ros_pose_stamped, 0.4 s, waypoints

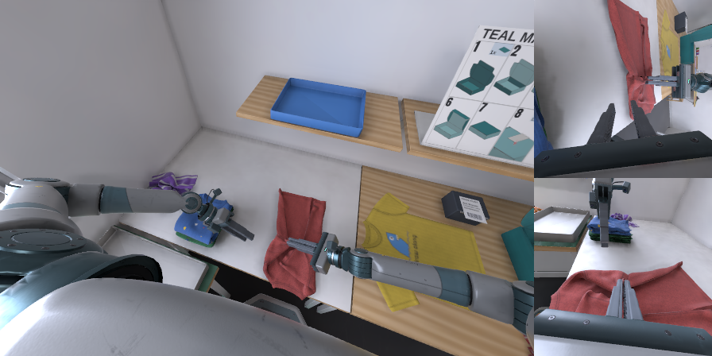R 411 17 834, 18 83 -52, 98 -22 -1, 4. L 371 186 851, 2 -74 -67, 2 -67 74, 37. Base. Head 18 52. Camera 126 24 1594, 58 19 -79, 31 -95 0
right_pose: {position: {x: 0.4110, y: 0.0168, z: 0.8339}, orientation: {x: -0.683, y: -0.544, z: -0.379, w: 0.306}}
right_gripper: {position: 0.0039}
left_pose: {position: {x: 0.3715, y: 0.1857, z: 0.8511}, orientation: {x: 0.914, y: 0.012, z: 0.007, w: 0.405}}
left_gripper: {position: 0.0365}
base: {forward: 0.0000, left: 0.0000, turn_left: 0.000}
head: {pan: 0.315, tilt: 0.909}

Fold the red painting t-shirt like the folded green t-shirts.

right_pose: {position: {x: 0.4112, y: 0.0285, z: 0.8283}, orientation: {x: -0.685, y: -0.546, z: -0.375, w: 0.302}}
right_gripper: {position: 0.0058}
left_pose: {position: {x: 0.3722, y: 0.1871, z: 0.8509}, orientation: {x: 0.928, y: 0.013, z: 0.005, w: 0.372}}
left_gripper: {position: 0.0302}
